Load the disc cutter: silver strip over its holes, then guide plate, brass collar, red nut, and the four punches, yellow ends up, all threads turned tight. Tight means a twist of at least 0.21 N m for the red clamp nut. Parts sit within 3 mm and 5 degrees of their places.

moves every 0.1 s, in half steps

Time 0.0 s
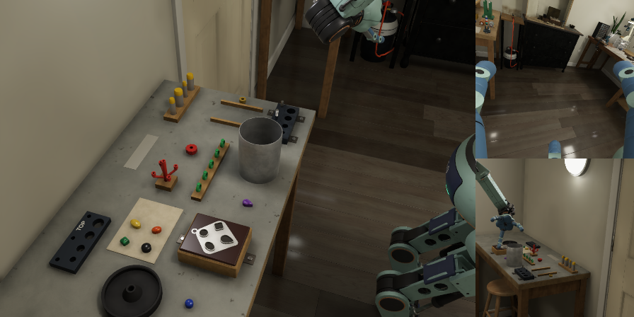C544 R587619507564521574571521432142t500418647i571541647m429541647e604542448

hold
B502502500
B508506500
B515512500
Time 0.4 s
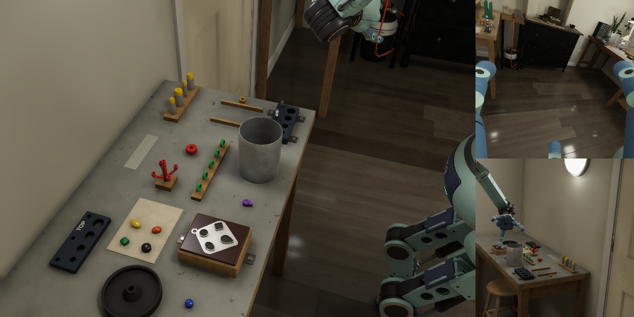C544 R585618506564521574570521432142t500418647i571541647m429541647e602542447

B523517500
B530523500
B535527500
B539531500
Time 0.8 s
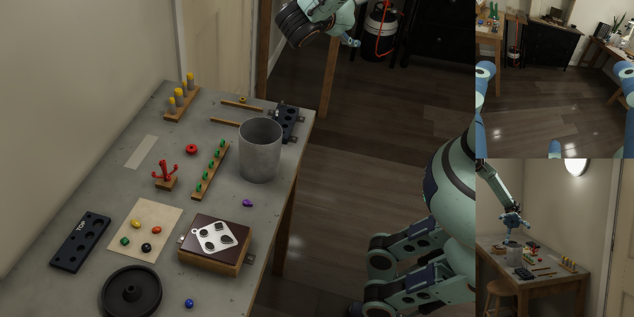C544 R568619501564521574571521432142t500418647i571541647m429541647e588542442

B543534500
B545535501
B546535501
B545535500
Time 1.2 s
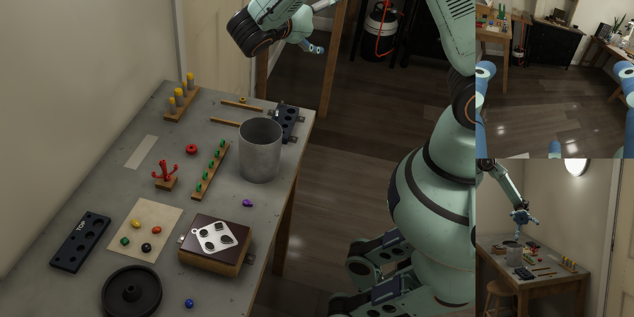C544 R544619493564521574571521432142t500418647i571541647m429541647e564542434

B543533500
B540531500
B535527500
B529523500
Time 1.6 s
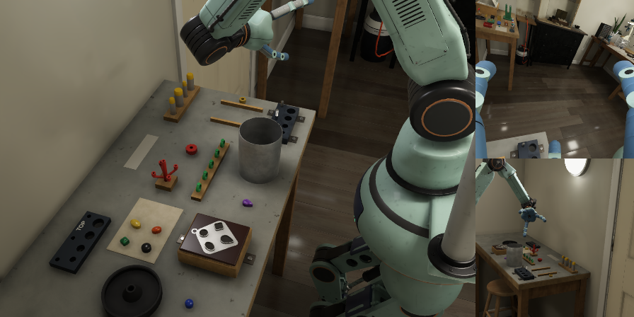C544 R524619486564521574571521432142t500418647i571541647m429541647e543542427

B524518500
B517513500
B509507500
hold
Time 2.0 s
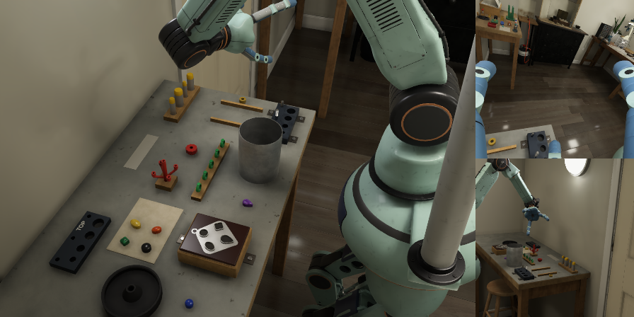C544 R516619483564521574571521432142t500418647i571541647m429541647e534542424

hold
hold
hold
hold
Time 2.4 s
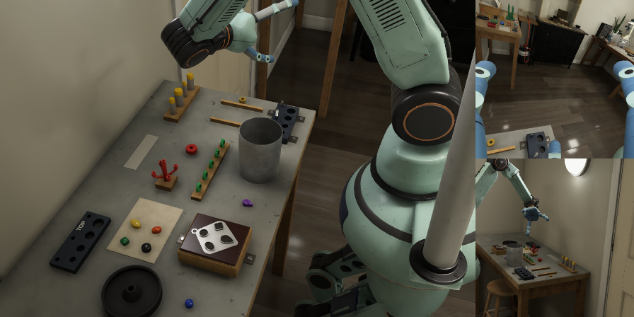C544 R517619484564521574571521432142t500418647i571541647m429541647e534542424

hold
hold
hold
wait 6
R496522497499504514500t500511500i491495500m509495500
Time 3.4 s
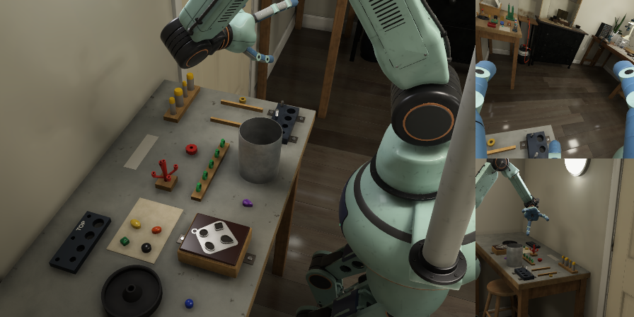C544 R517619483564521574571521432142t500418647i571541647m429541647e534542424

R492546493499510530500t500512500i490494500m510494500
R486560487498516542500t500511500i490495500m510495500
R480566481498520551500t500507499i491495499m509495499
R478562476498524554500t500506500i491495500m509495500
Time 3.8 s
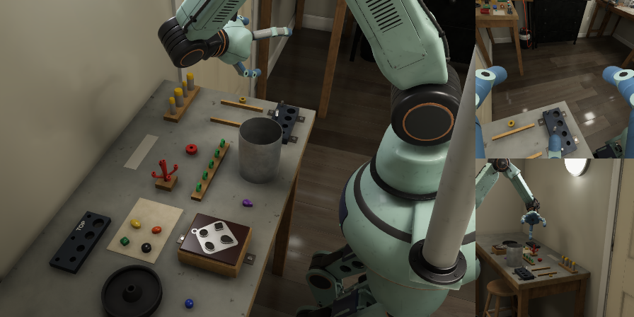C544 R514632481563541566554539425121t500431647i559534647m441534647e532543425

R474556473498528554500t500505500i491494500m509494500
R468548472498532554500t500506500i490494500m510494500
R466542471497532552500t500507500i490494500m510494500
R462536468498536551500t500508500i490494500m510494500
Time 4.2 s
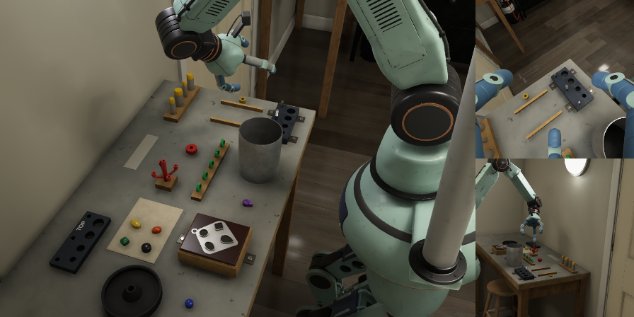C544 R507643474555566552517552417098t500439647i547527647m453527647e533542425

R459532470499538548500t500508500i490494499m510494499
R454528471498540547500t500508500i490494495m510494495
R454526471497540545500t500508500i490494491m510494491
R450524471497542545500t500508500i495497494m505497494
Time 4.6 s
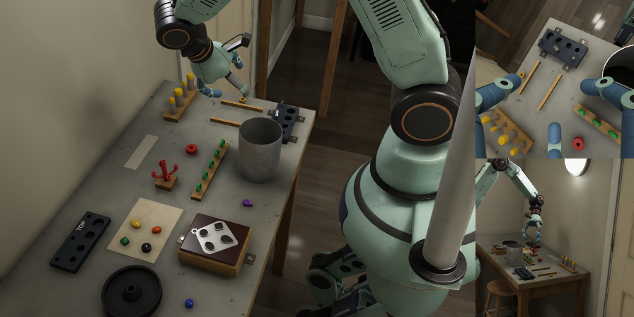C544 R497650467541583537473550418072t500449647i535520643m465520643e534542425

R446522473497544545500t500511495i496498494m504498494
R445522475495546541500t500512492i497498495m503498495
R444522476494546540500t500511490
R444522481496546539500t500505494
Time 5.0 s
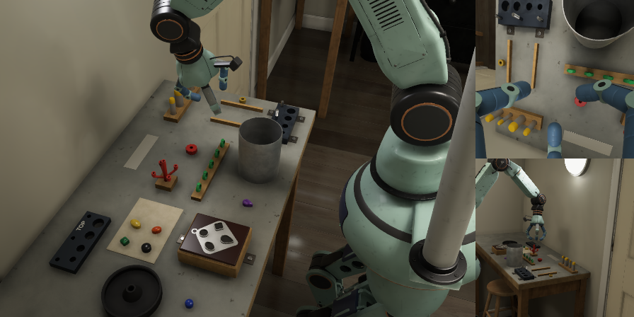C544 R484656461524594524434533433055t500463640i530517635m470517635e534542426

R443522483495548537500t500503496
R439526485493550538500t500502500i499500500m501500500
R439528488492548536500t500502502i495497498m505497498
R441532492493548533500t500500501i500501500m500501500
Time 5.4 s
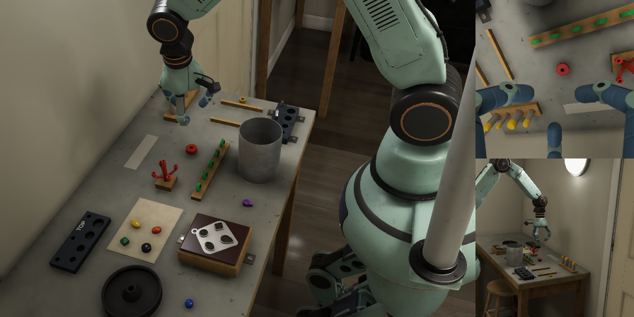C544 R470661457504599515408509462050t500466637i528516635m472516635e532544428

R441536496492550534500t500500497i501501500m499501500
R441540501492550534500t500500497
R443546504492550534500
R442552507491550533500
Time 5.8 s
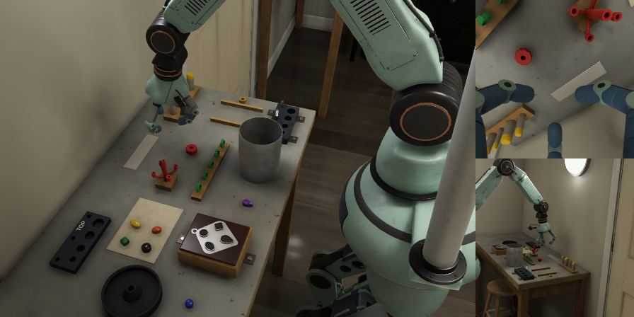C544 R457670457484598511401483500052t500466635i529517634m471517634e526549430

R448552508490546531500
R459546509493536524500
R476534506495524516500
R489518504496512509500
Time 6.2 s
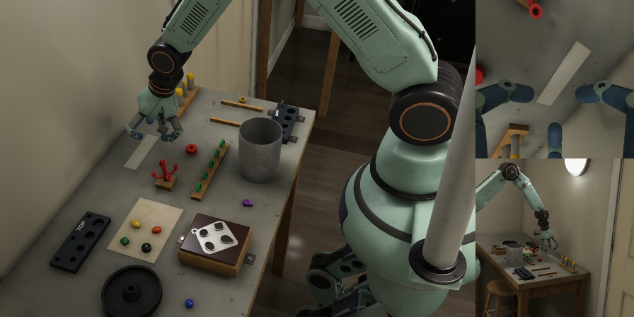C544 R447680458470595511410468529052t500466635i529517634m471517634e520555433

hold
hold
hold
R491506500498498492500
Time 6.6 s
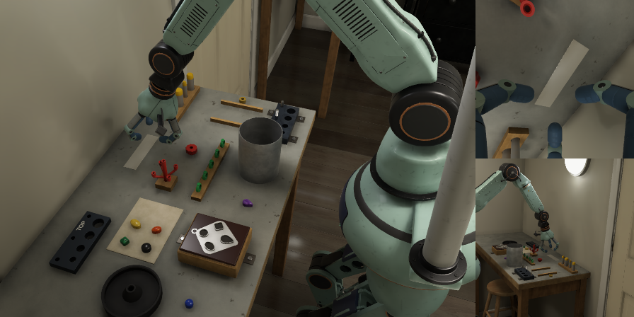C544 R447680459468594511411466530052t500466635i529517634m471517634e520555433

R480510502495498482500
R468516504492498473500
R463524504489498467500
R463534504489498467500
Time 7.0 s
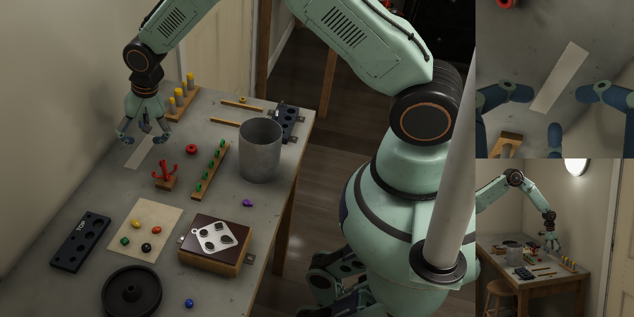C544 R441684459486599505406485530052t500466635i529517634m471517634e512565435

R468540504491500471500
R481542503495500482500
R494538501
R502522499
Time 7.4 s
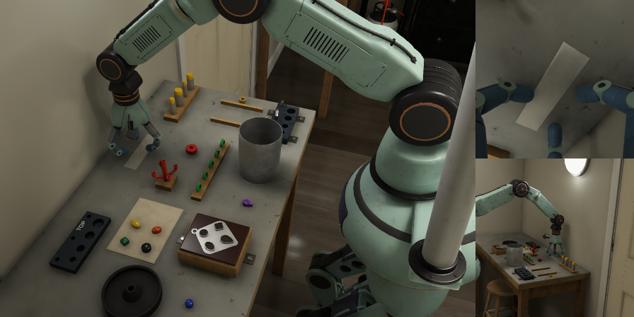C544 R437693460501600501405500530052t500466635i529517634m471517634e504579437

R502508499
hold
hold
R499504503
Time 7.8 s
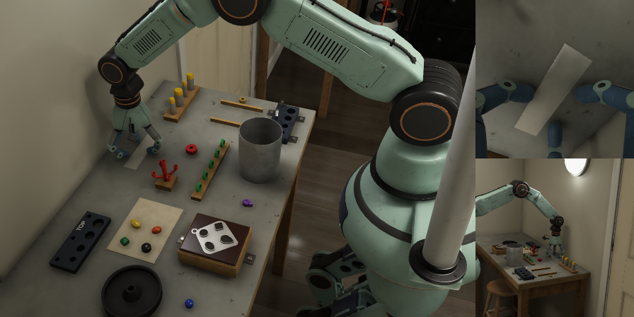C544 R437694460500600501405500530052t500466635i529517634m471517634e504580437

R500510504500502500500
R502512504
R501510502
R500508500
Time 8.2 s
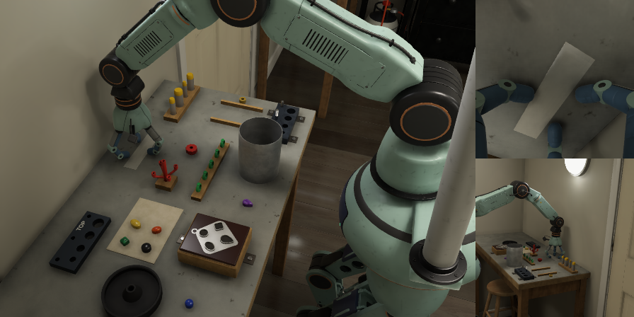C544 R438695460500600501405500531052t500466634i529517634m471517634e504581438

Ri500500501
Rm499500501
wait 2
R500508500t500505499i495497499m505497499
R500510500t500505498
hold
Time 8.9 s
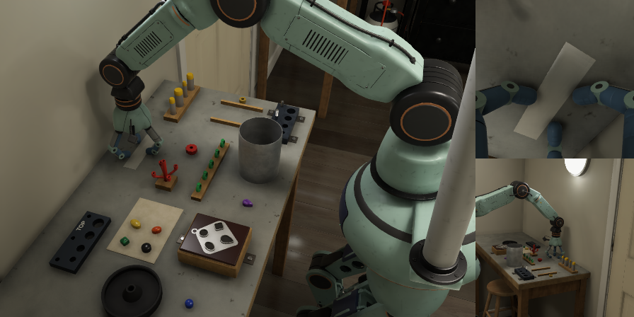C544 R437695460500600501405500531044t500470633i526515633m474515633e504581438

Ri495497499m504497499
Rt500497501i499500500m505497500
hold
Rt500499501i500499500m500499500
Rt500501500i497498499m501499499
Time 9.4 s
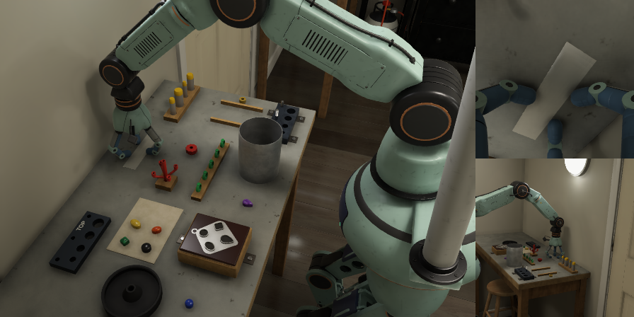C544 R437696460500600501405500531041t500469633i524514632m477514632e504581438

R502504499m500499499
R502494499t500502499m501499499
R502480499
R503458501499500503500
R511444503501500506500
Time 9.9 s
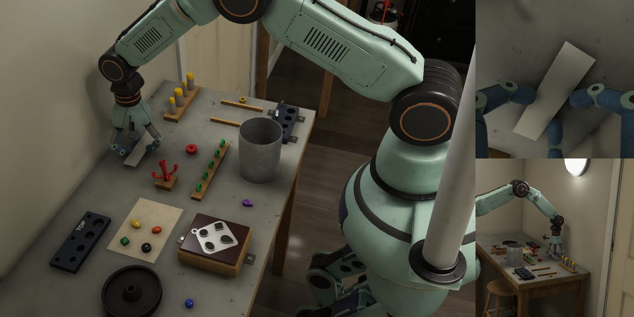C544 R438691460499600500405499531040t500468633i522514632m478514632e505578437

R536432512506500515500
R565428519510500526500
R591444525512500530500i500497500m500498500
R606468531513500527500
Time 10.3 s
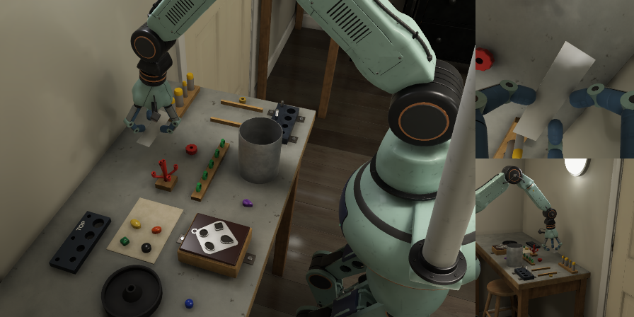C544 R450677464482598507407480530040t500468633i522514632m478514632e520556436

R609486531510502515500
R611496532505502502500
R609500531503500494500
R610502533500500488500
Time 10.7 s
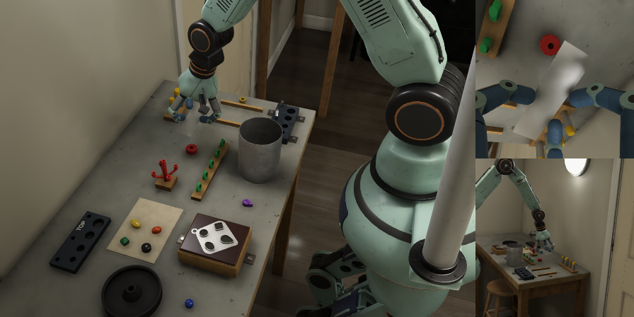C544 R474675472476596512408473529040t500468633i523513632m478513632e534545437

R608500534497502486500
R609500536496502484500
R606500535491500480500
R605500533487500477500
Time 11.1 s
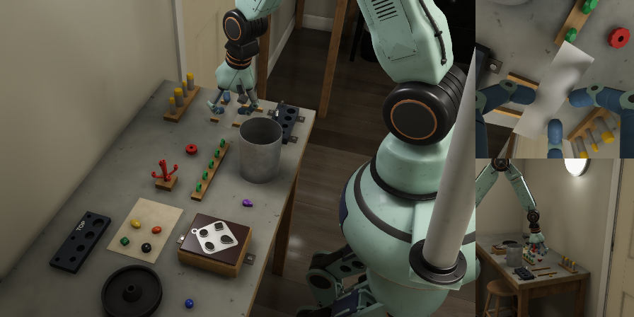C544 R498675479487599509406485530040t500468633i523513632m478513632e542542440

R608502534486502478500
R602502533488502482500
R584502529491500489500
R564504522496500493500
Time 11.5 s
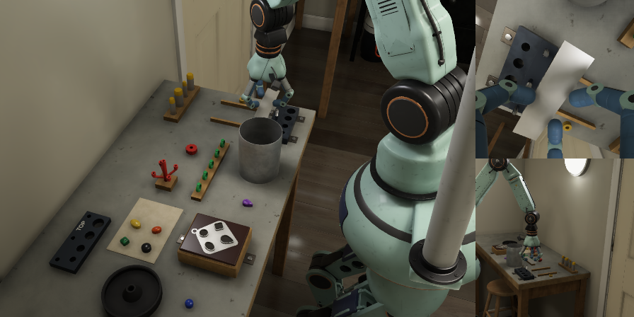C544 R520676486498600501405498532040t500468633i523513632m478513632e548541446

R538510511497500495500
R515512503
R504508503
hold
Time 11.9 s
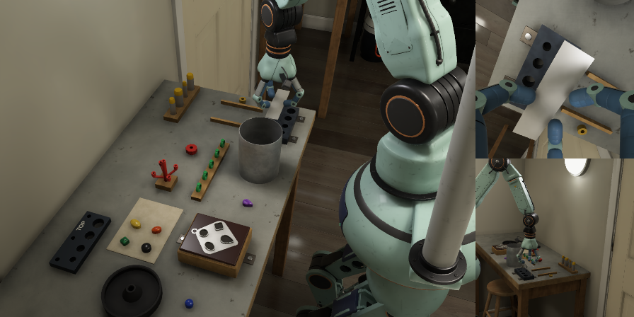C544 R525678488500600499405501532040t500468633i523513632m478513632e549542448

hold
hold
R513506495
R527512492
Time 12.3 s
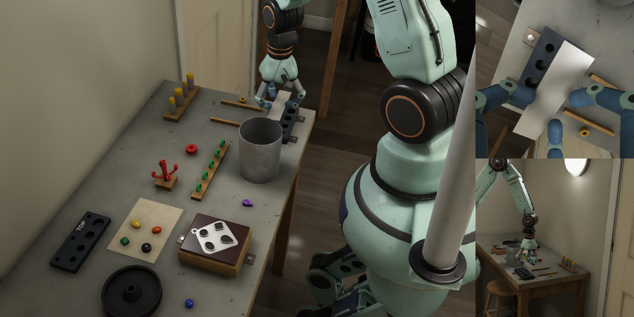C544 R527678487500600499405501532040t500468633i523513632m478513632e549542448

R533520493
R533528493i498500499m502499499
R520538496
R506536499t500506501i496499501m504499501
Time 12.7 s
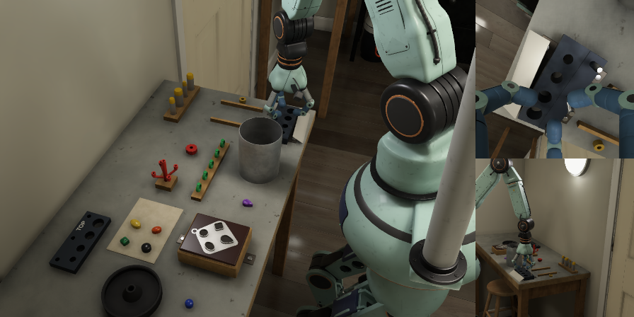C544 R532685486500600499405501532036t500471632i521512632m479512631e549544452

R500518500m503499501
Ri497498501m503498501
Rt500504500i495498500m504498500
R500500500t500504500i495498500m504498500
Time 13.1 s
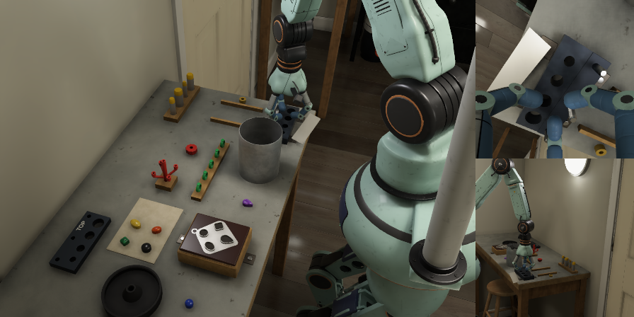C544 R532687486500600499405501532026t500477633i517510633m483510633e548545453

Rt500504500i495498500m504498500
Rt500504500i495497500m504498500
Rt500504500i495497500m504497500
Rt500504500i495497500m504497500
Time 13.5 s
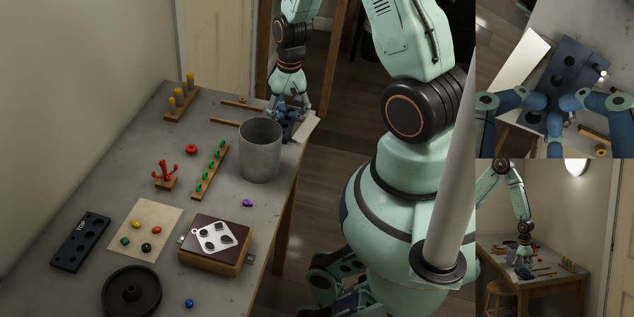C544 R532687486500600499405501532015t500482633i511507633m487507633e548545453

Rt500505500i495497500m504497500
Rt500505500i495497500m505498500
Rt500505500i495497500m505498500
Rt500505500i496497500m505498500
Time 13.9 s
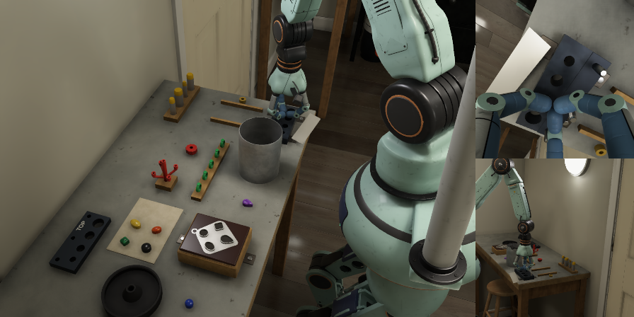C544 R532687486500600499405501532003t500488633i506504633m492505633e548545453

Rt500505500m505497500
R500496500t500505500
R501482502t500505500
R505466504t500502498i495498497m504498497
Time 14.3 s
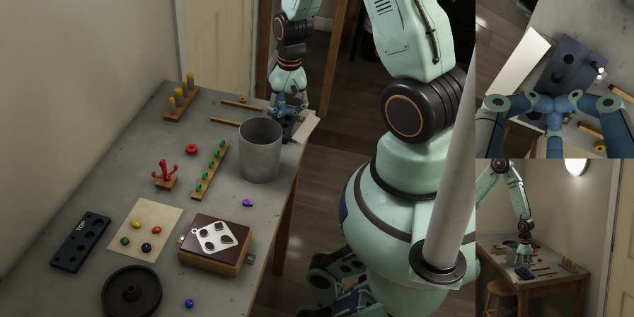C544 R532684486500600499405501532000t500492634i506503635m494504635e548544452

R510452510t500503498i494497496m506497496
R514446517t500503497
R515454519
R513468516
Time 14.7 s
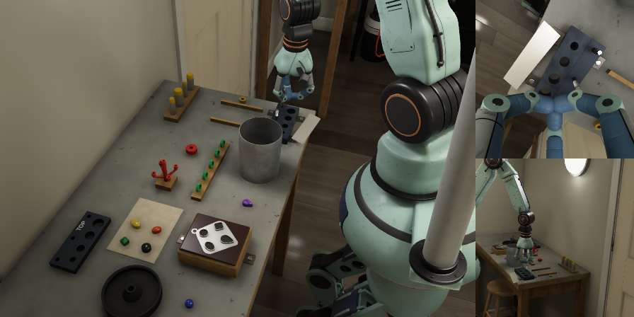C544 R536673490500600499405500532000t500492633i506503635m494503634e554539447

R508484510
hold
R500500500i495498496m505497496
hold
Rt500502499i496498497m504498497
Rt500493505i505503505m495503505
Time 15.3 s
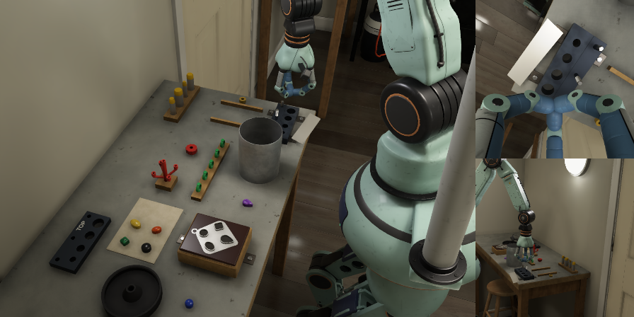C544 R536672490501600499405501532000t500492633i506503634m494503634e556538446

Rt500471516i526515516m473515516
Rt500450518i552530516m448530516
Rt500442510i556533508m445531509
Rt500456500i538523499m459524499
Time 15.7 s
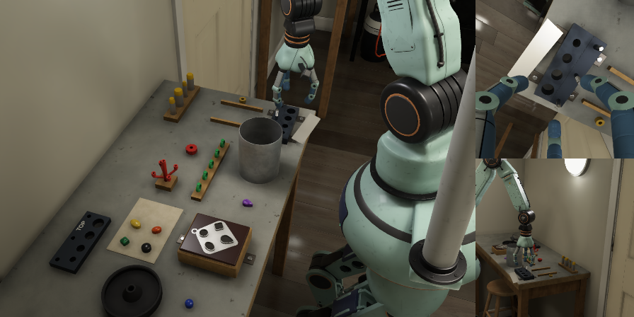C544 R536672490501600499405501532094t500446652i549527653m452527652e556538446

Rt500472494i523514494m477514494
Rt500487496
Rt500493498
Rt500502500i499500499m502499499
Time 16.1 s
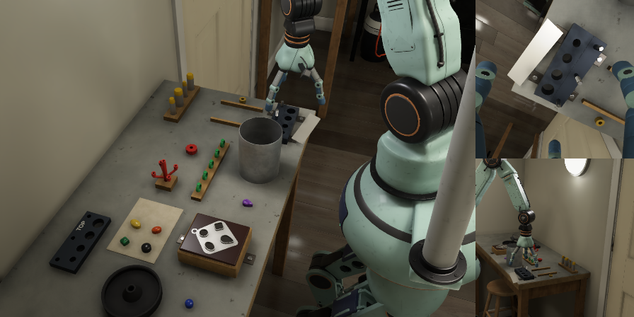C544 R536672490501600499405501532142t500418647i571540647m430541647e556538446

R505500502492510498500t500517500i490495500m510494500
R514500501482522496500t500513500m511494500
R523500504473534497500t500510499i491495500m510494500
R529502502469540497500t500505499i491495499m510494500
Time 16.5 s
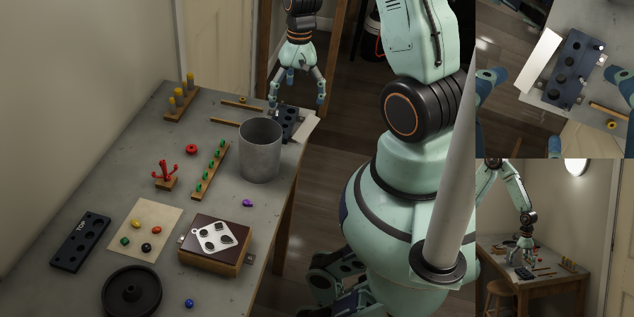C544 R539672490502599487411507545122t500432647i561535647m441534647e556540450

R530504501466544496500i491495500m510494500
R532504501464546497500t500504500i491495500m510494500
R532506501464544497500t500505500i490494500m510494500
R532510501464544497500t500507500i490494500m510494500
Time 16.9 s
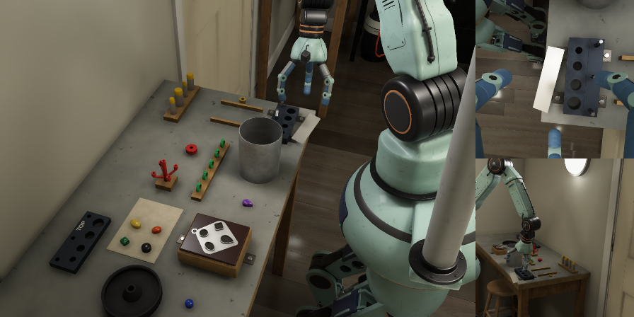C544 R546673490495592462431525568101t500438647i550529647m452528647e559546462

R531512499465544499500t500508500i491494500m510494500
R531512499466544500500t500509500i490494500m510494500
R531514499467546502500t500509500i490494500m510494500
R531516499467546502500t500508500i490494500m511494500
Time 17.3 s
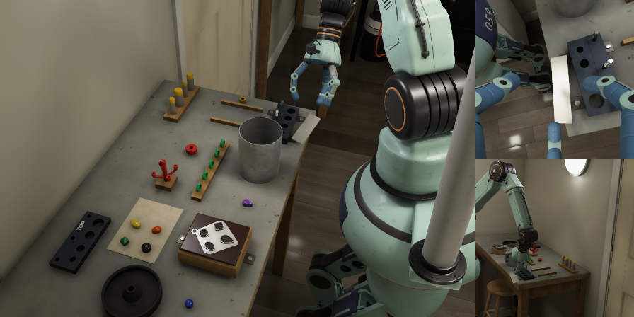C544 R553675489479580443457544579077t500448647i538522647m463521647e566554475

R531518499467544502500t500509500i489494500m511494500
R529518498466546505500t500512500i489494500m511494500
R529518498467546507500t500512500i489494500m510494500
R528520496469546506500t500512500i493496500m505497500
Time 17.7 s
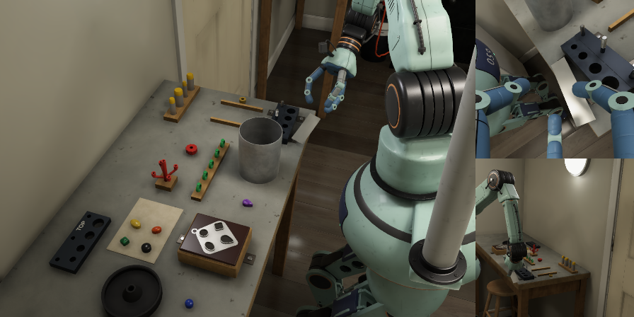C544 R558678488455563436482563575049t500461647i526515647m476514647e578564486

R526522497470546507500t500512500i495497500m504497500
R526522497468546508500t500513500i496498500
R523522496469546510500t500503499i493496498m507496498
R520524496472546511500t500503500i498499500m501500500
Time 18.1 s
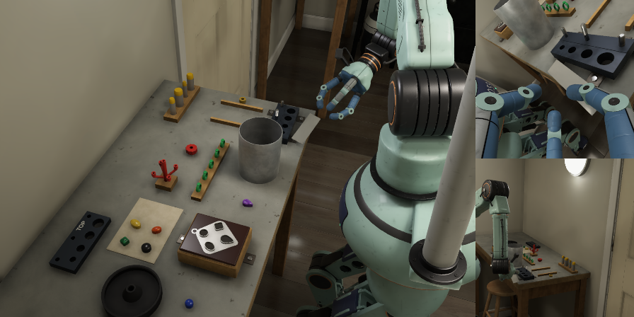C544 R563683488430545444502579561032t500474647i520512647m480511647e592575493

R519524497472548511500t500505499i494497498m505497498
R516524496472548511500t500502500i502501500m498501500
R513524495473548513500t500502500
R511524496474548514500m497502501
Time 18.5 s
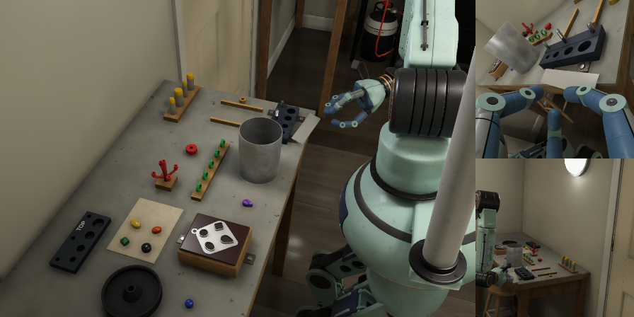C544 R566688488410527465512591540029t500476646i519511646m482510646e607586495

R508524498474548514500
R505524497475550516500
R501524497477550517500
R498524496477550517500
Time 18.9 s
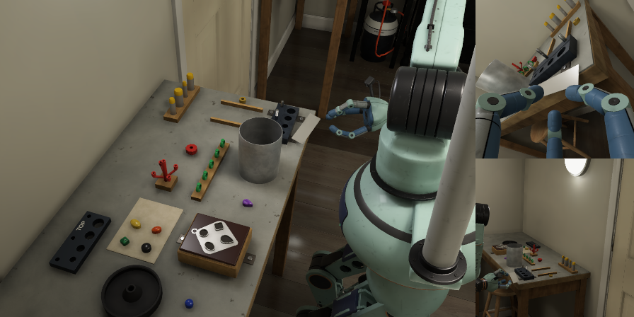C544 R567692488401511497511598517031t500476647i520512646m480511647e619599495

R494524497479550516500
R490522499481550515500
R489518501484542513500
R488514500488532511500
